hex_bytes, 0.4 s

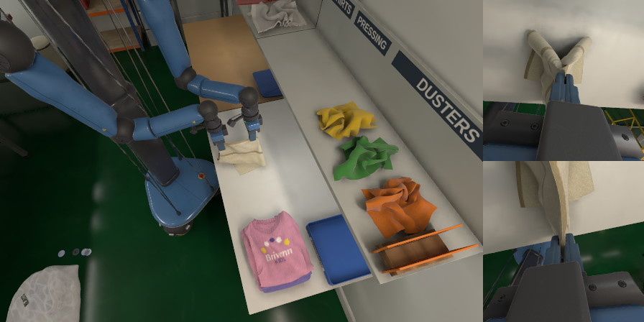R -117 863 593, 12 99 -5, 24 -8 -97, 9. L 23 846 628, 6 99 -10, 24 -12 -96, 2. Base. Camera 1002, -3 86 51, 100 3 0

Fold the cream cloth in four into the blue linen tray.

82782165B78583880FF1A81A82865F74981E800FFF800800800
